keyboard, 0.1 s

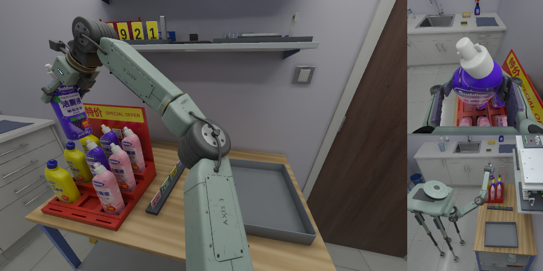R -442 107 486, -77 60 22, 28 1 96, 76. Base. Camera 557, 0 46 89, 100 0 0

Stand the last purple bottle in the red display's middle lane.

> a11 f17 s8 e3 x16
